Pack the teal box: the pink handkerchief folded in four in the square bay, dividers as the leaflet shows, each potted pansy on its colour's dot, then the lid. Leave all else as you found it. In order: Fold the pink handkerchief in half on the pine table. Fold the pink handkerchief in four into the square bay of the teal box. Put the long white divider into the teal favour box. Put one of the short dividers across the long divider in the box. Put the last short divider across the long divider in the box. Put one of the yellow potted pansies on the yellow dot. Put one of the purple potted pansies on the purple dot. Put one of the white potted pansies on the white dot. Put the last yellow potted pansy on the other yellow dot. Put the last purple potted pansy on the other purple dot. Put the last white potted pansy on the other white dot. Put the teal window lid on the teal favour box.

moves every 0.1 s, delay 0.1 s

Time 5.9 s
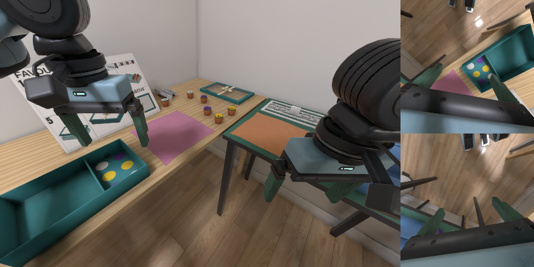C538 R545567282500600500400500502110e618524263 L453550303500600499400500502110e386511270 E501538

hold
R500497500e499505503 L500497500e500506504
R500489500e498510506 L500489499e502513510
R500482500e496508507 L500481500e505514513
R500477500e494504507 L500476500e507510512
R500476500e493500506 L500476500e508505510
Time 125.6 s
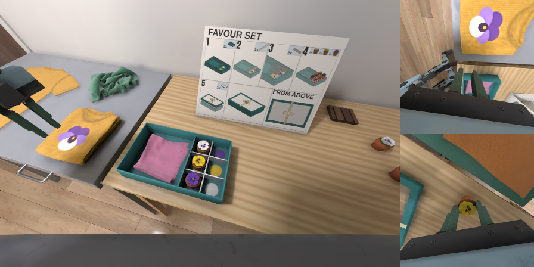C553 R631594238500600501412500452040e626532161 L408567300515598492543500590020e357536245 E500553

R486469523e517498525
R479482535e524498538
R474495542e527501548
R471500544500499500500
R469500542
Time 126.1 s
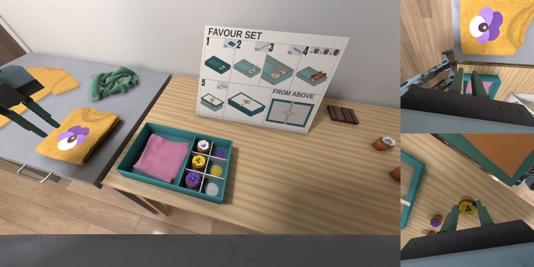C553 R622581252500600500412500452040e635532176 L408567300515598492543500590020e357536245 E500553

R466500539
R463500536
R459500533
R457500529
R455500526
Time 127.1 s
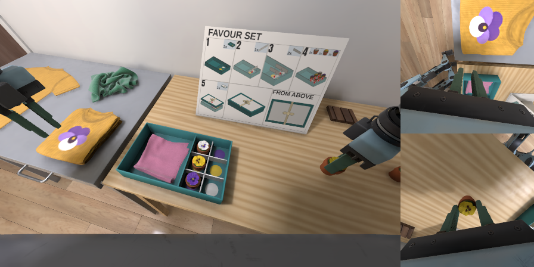C553 R577582285500600500413500451040e639540240 L408568300515599492543500590020e357536245 E500553

R449500505
R448499505
R448500505
R448500505
R448500504
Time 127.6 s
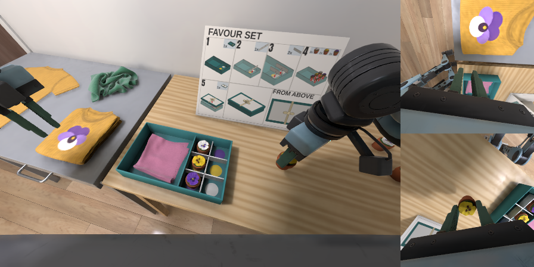C553 R546581288501600500413501451040e617541273 L408567300515599492543500590020e357536245 E500553

R449500504e455498535
R449500504e453496531
R449500504e452497527
R454502504e455500521
R462504503e464501515
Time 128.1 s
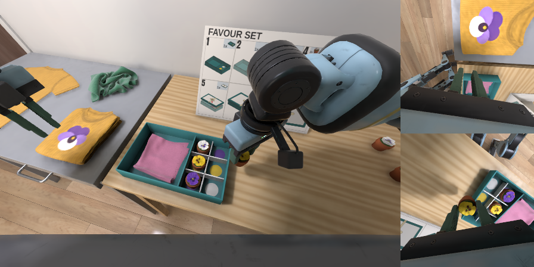C553 R518582291501600500413501451040e591540290 L408567300515598492543500590020e357536245 E500553

R476508502
R489510501
R497507500
hold
R500501500
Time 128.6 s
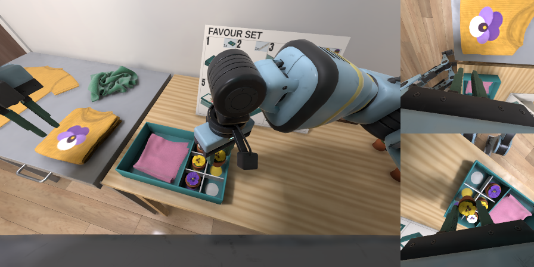C553 R509585292500600500413500451040e585542292 L408567300515598492543500590020e357536245 E500553

hold
hold
hold
R500505499499500500500
R499512499
R499519500
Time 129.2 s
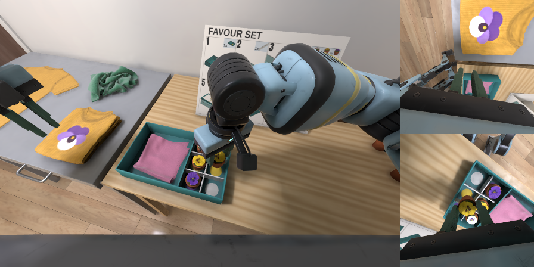C553 R509587291500600500413500451040e585542292 L408567300516598492543500590020e357536245 E500553

R499523500
R500521500
R500516500
R500512500
R500509500
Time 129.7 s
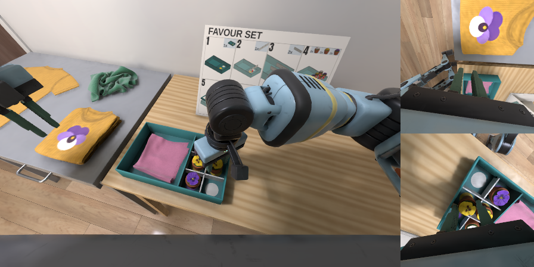C553 R509598291500600500413500451040e585549291 L408567300516598492543500590020e357536245 E500553

R500505500
hold
hold
R500500500500500500510
R500500500500500500507
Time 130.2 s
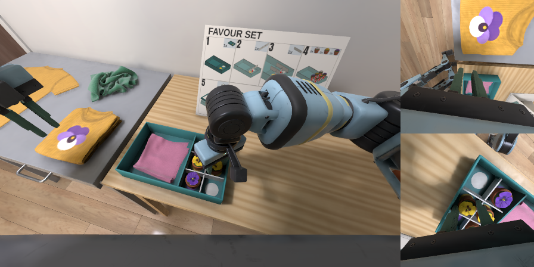C553 R509599291500600500413500451041e586550291 L408567300516598492543500590020e357536245 E500553

hold
hold
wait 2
R500493500
R500485500
R500476500
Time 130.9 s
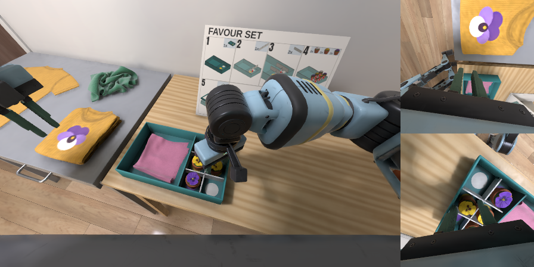C553 R509598291500600500413500451047e586549291 L408567300516598492543500590020e357536245 E500553

R503471500500500500515
R515474499e514483496
R531482499e530487489
R544491499e542494482
R552498499
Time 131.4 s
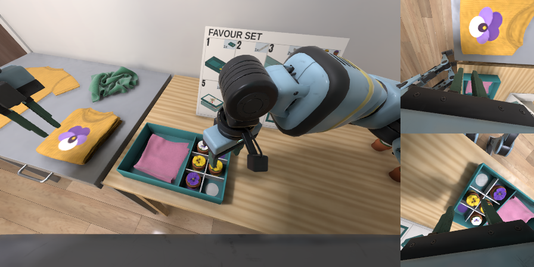C553 R516586291500600500413500451062e592543289 L408568300516598492543500590020e357536245 E500553

R554500499
R554501498
R555501498
R555501499
R555501499
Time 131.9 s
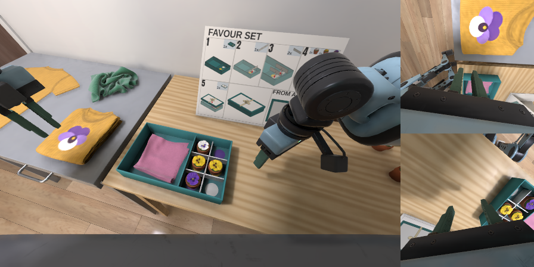C553 R545585290500600500413499451062e618543271 L408568300516598492543500590020e357536245 E500553

R554501499e534493453
R554500499
R554500499
R555501498
R555501499501500500500
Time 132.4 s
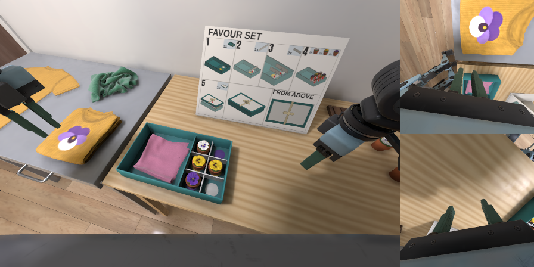C553 R575586289500600499413499451062e637541245 L408568300516598492543500590020e357536245 E500553

R554500499
R554500499
R554501499
R555501499
R555500499
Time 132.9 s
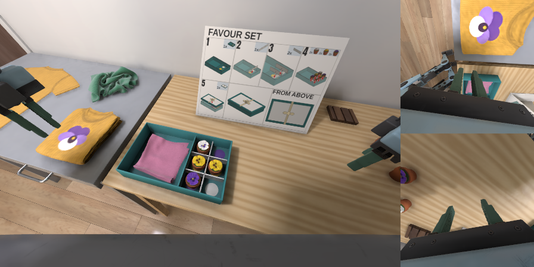C553 R605586288499600500413499451062e643538222 L408568300516598492543500590020e357536245 E500553

R555500499
R554501499
R553501499
R549501499e501500492
R542503499e501503496
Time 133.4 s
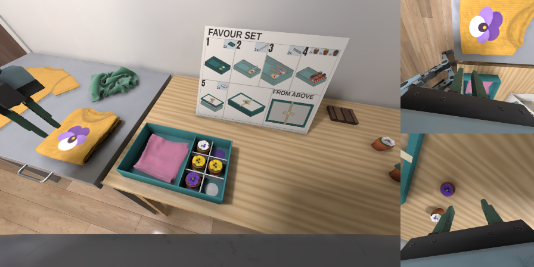C553 R634586287499600500413499451062e643535211 L408568300516598492543500590020e357536245 E500553

R527508500501500499500
R513512500
R504509500
hold
hold
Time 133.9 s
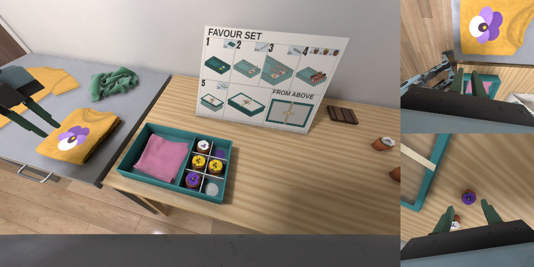C553 R647590287500600500413500451062e643536210 L408567300516598492543500590020e357536245 E500553

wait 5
R499500500
hold
hold
hold
R500505499500500500494
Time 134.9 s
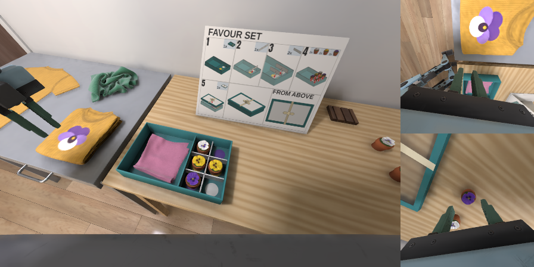C553 R647590287500600500413500451062e643536210 L408567300516598492543500590020e357536245 E500553

R499511497
R499517496
R499519496
R499518497499500500500
R499514499
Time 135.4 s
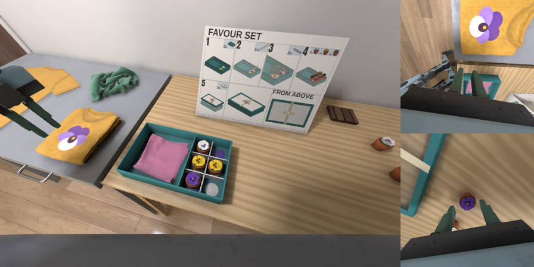C553 R647597285500600500413500451056e643535209 L408567300516598492543500590020e357536245 E500553

R499508500500500500500
hold
hold
hold
R501500500500500500478
hold
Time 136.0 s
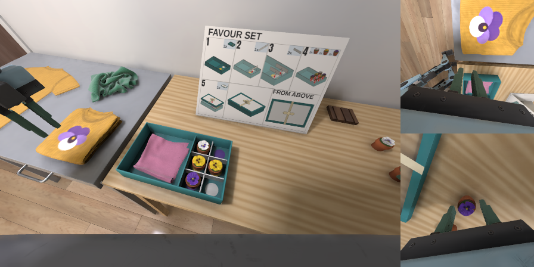C553 R646600285500600500413500451056e643536209 L408567300516598492543500590020e357536245 E500553

R500500500
hold
hold
hold
hold
R500500500500500500490
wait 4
R500493500
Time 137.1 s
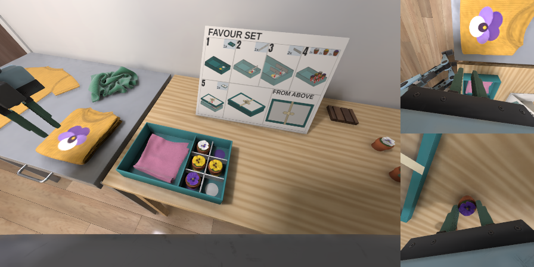C553 R646600285500600500413500451040e643536209 L408567300516598492543500590020e357536245 E500553

R500484500
R500473500
R497465500
R485465502
R471471504
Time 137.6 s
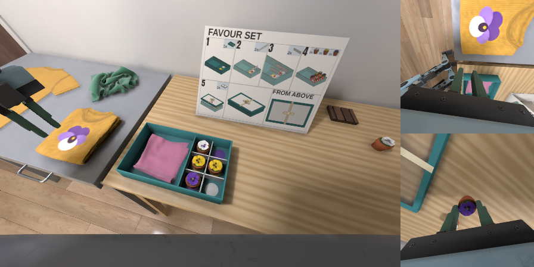C553 R645588285500600500413500451040e643535208 L408567300515598492543500590020e357536245 E500553

R458483506
R450494507
R447500507
R446501507
R447501507
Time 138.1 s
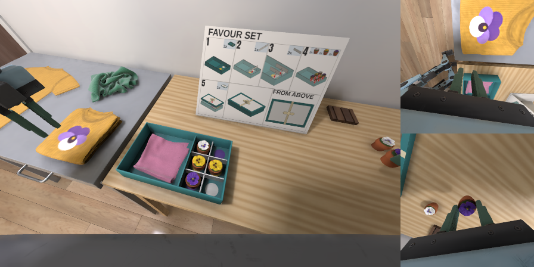C553 R621582289501600500413501451040e643536215 L408567300515598492543500590020e357536245 E500553

R447500508
R447500508e495505536
R447500508e492503539
R447499508
R447500507
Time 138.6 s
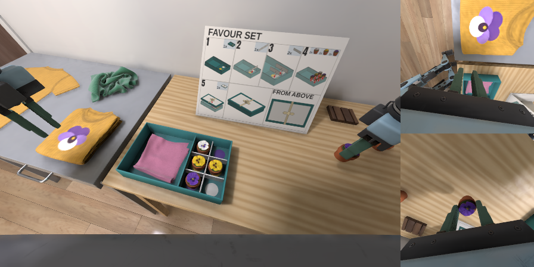C553 R591582293500600500413500451040e641538233 L408567300515598492543500590020e357536245 E500553

R447500507
R447500507
R447500507
R447500508e469501545
R448500508e467499542
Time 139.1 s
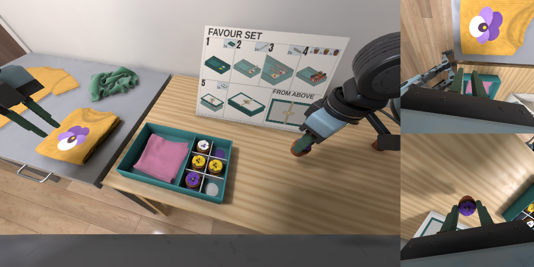C553 R562582298500600500413500451040e630541258 L408567300515598492543500590020e357536245 E500553

R447500508e462500541
R446500508e459501539
R447500507e457500535
R447500507e456499531
R448500508
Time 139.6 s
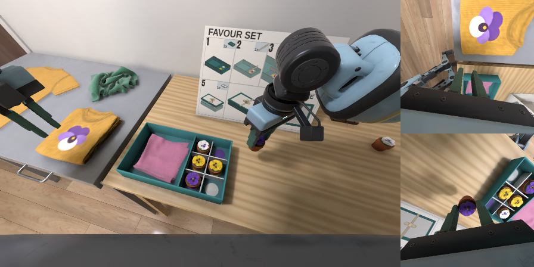C553 R531582303500600500413500451040e603541283 L408567300515598492543500590020e357536245 E500553

R453501507
R460503505
R474507503
R488511502
R497508501
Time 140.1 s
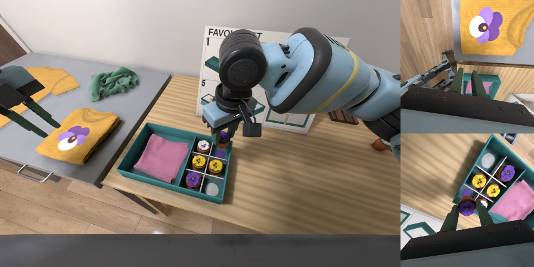C553 R513584305500600500413500451040e588542291 L408568300515598492543500590020e357536245 E500553

R500503500499500500500
hold
R500500500500500500500
hold
hold
R501505499
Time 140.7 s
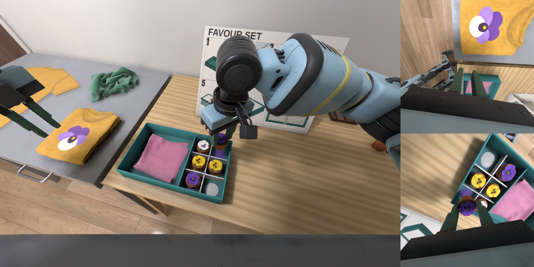C553 R513586305500600500413500451040e587543291 L408567300516598492543500590020e357536245 E500553

R501512499
R500519499
R500523500
R500521500
R500516500
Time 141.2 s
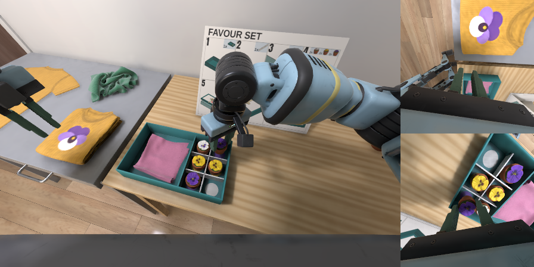C553 R513593305500600500413500451040e588547290 L408567300516598492543500590020e357536245 E500553

R500512500
R500509500
R500505500
Re501497500
hold
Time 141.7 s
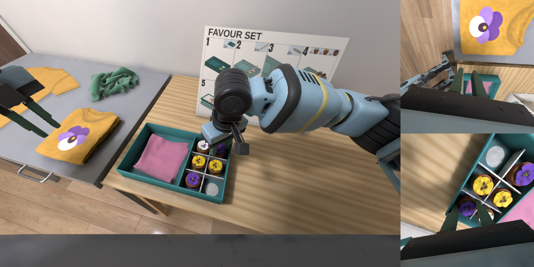C553 R513599305500600500413500451040e588551290 L408567300516598492543500590020e357536245 E500553

hold
R500500500500500500510
R500500500500500500507
hold
hold
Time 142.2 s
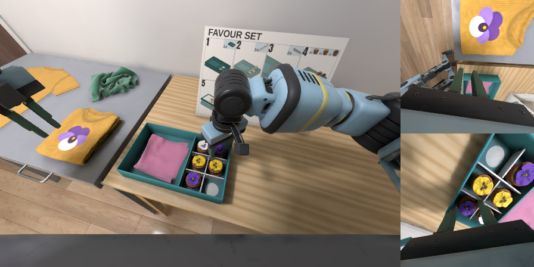C553 R513599305500600500413500451047e588550290 L408568300516598492543500590020e357536245 E500553

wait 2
R500493500
R500486500
R500478500
R502473500500500500515
R511474500
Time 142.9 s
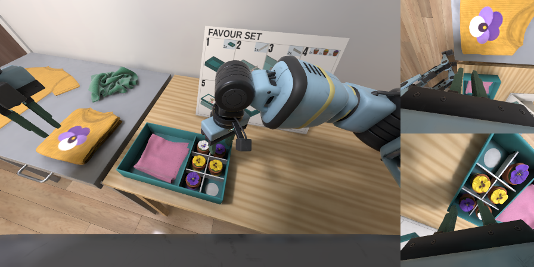C553 R513592305500600500413500451049e588546290 L408568300516598492543500590020e357536245 E500553

R523479501
R537489503
R548497503
R552501503e542498476
R551501504e542497473
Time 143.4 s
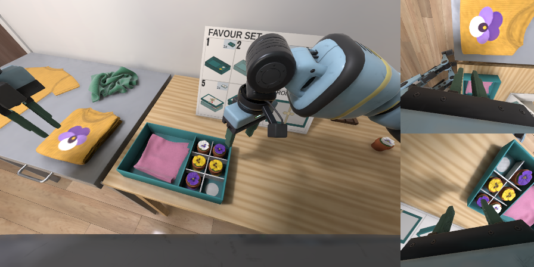C553 R528585306500600500413500451062e601544285 L408568300516598492543500590020e357536245 E500553

R550500504e539498471
R551500504e535499470
R551501503e533499468
R552501503e530498467
R552500504
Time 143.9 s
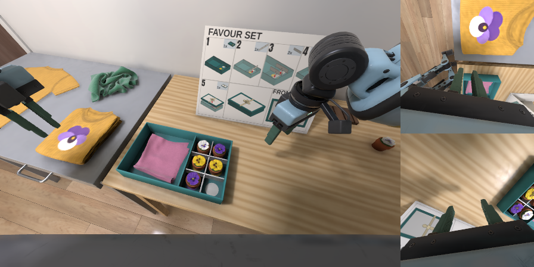C553 R556585307500600500413500451062e622542268 L408567300516598492543500590020e357536245 E500553

R551501504
R551501504
R551501504
R552501504
R552500504501500500500
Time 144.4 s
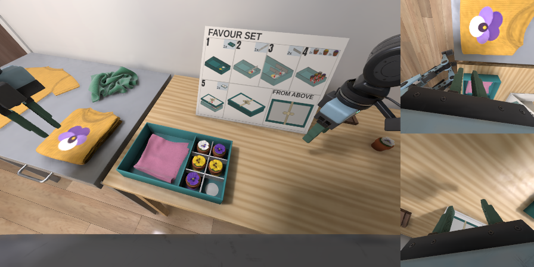C553 R584586309500600500413500451062e634542251 L408568300516598492543500590020e357536245 E500553

R551500503
R551501503
R551501504
R551500504
R551500504e504495489
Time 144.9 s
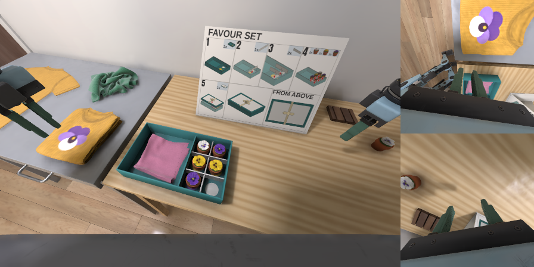C553 R613586311499600500413499451062e639541239 L408568300516598492543500590020e357536245 E500553

R552501504
R552500504
R550501503
R545502503
R537504503
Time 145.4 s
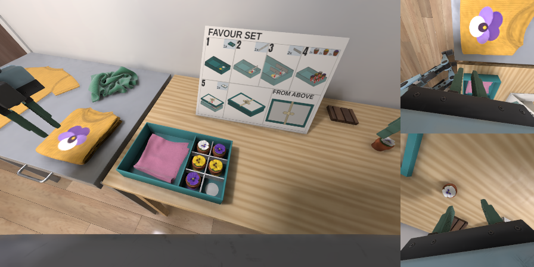C553 R641586312499600500413499451062e640540236 L408567300516598492543500590020e357536245 E500553

R523508502
R510511501
R503508501
hold
hold
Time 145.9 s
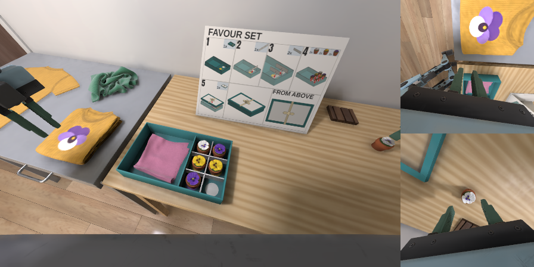C553 R652590313500600500413500451062e639541237 L408567300516598492543500590020e357536245 E500553

hold
hold
R499506498500500500494
R499513496
R499518496
R499520496
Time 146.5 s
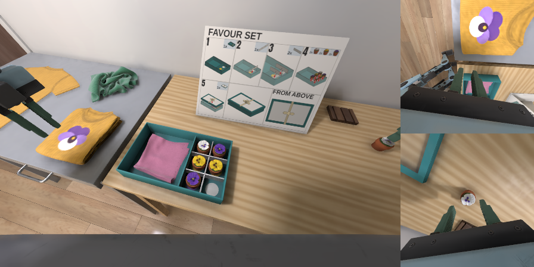C553 R652593312500600500413500451056e640541236 L408567300516598492543500590020e357536245 E500553

R499518498
R500514499
R500508500
hold
R500500500
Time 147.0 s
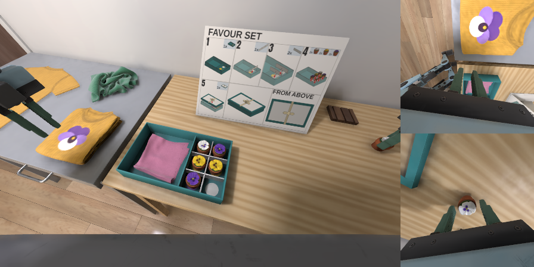C553 R651601311500600500413500451056e640543235 L408567300516598492543500590020e357536245 E500553

hold
R500500500500500500478
hold
hold
hold
hold
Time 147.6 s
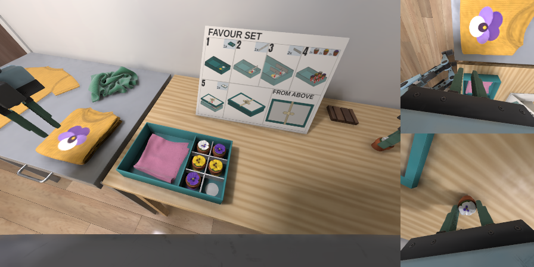C553 R651601311500600500413500451040e640543235 L408567300516598492543500590020e357536245 E500553

hold
R500493500500500500490
R500484500
R501471499
R498464498
R484464496
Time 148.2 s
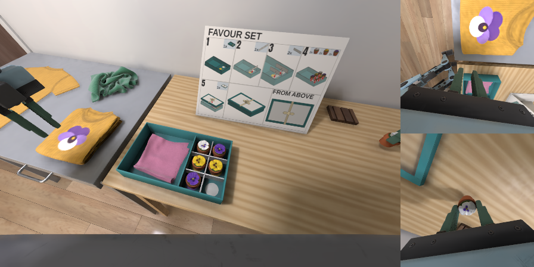C553 R652592311500600500413500451040e640541235 L408567300516598492543500590020e357536245 E500553

R469472493e503490493
R457484490
R450495488
R447501487
R447501487
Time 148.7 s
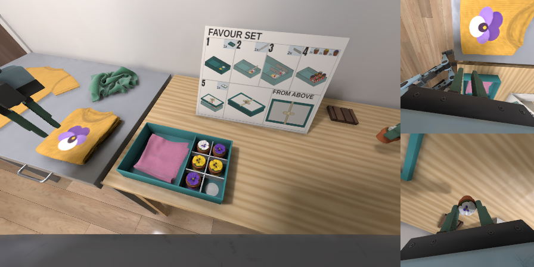C553 R631582307501600501413501451040e641538231 L408567300516598492543500590020e357536245 E500553

R447500487
R446500487
R446501488
R446501488499500500500
R446501487
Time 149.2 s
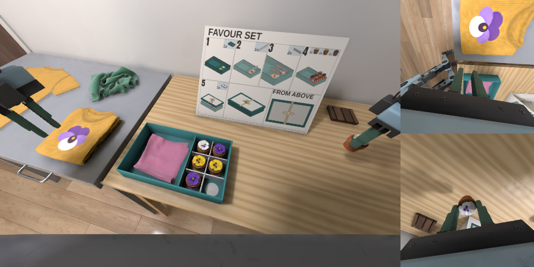C553 R602582300500600501413501451040e641539233 L408567300515598492543500590020e357536245 E500553

R447500488e492500524
R447500488e490498527
R446500488
R446500487
R447500487
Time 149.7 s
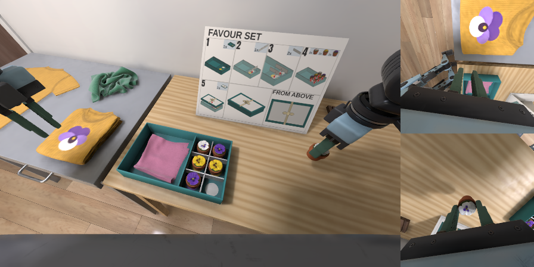C553 R573582294501600500413501451040e635540248 L408568300515598492543500590020e357536245 E500553

R448500488
R447500488e471500541
R447500488
R448500488
R447500487
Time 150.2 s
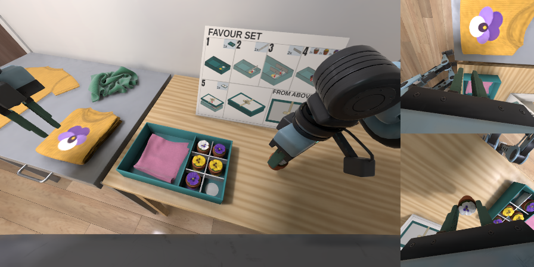C553 R544582287501600500413501451040e620540270 L408567300515598492543500590020e357536245 E500553

R447500487
R447500488
R448500488e448495527
R453500489
R460502491
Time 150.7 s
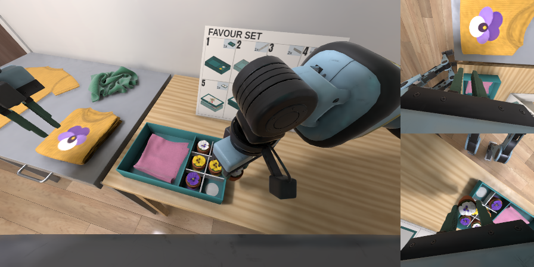C553 R515582280501600500413501451040e593540289 L408567300515598492543500590020e357536245 E500553

R474508494
R487512497
R496508499
hold
hold
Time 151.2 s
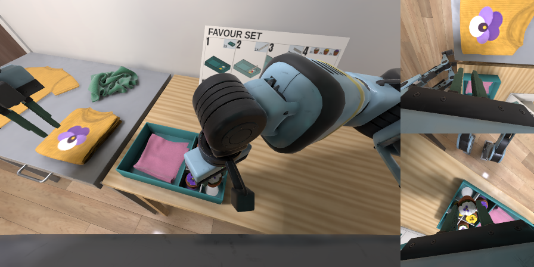C553 R505585278500600501413500451040e580541293 L408567300515598492543500590020e357536245 E500553

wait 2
R500506500499500500500
R500513499499499500500
R500519499
R500522500
R500520500
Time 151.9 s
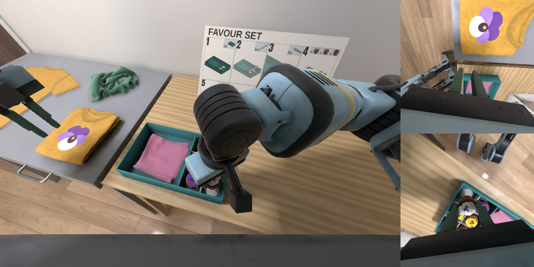C553 R505590278500600500413500450040e580544293 L408567300516598492543500590020e357536245 E500553

R500516500
R500512500
R500510500
hold
hold
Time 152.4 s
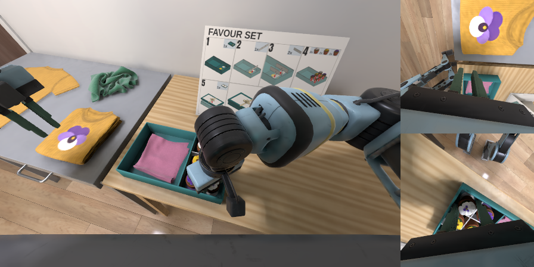C553 R505599278500600500413500450040e581550292 L408567300516598492543500590020e357536245 E500553

hold
R500500500500500500510
R500500500500500500507
hold
hold
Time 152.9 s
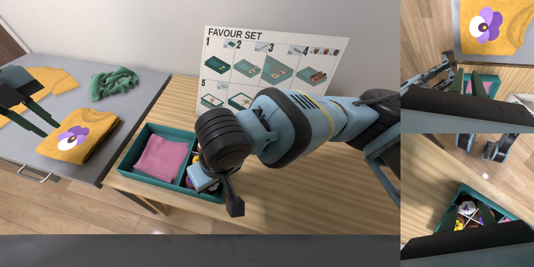C553 R505599278500600500413500450047e581550292 L408567300516598492543500590020e357536245 E500553

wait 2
R500493500
R500485500
R500477500
R502473501500500500513
R513474503500502500500e513482498
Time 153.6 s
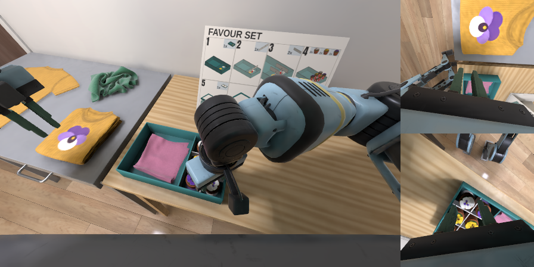C553 R505592278500600500413500450047e581547293 L408567300516598492543500590020e357536245 E500553

R527480506500504500500
R540489509500505500500
R548496511500506500500
R551499512499506499500
R552500511499506499500
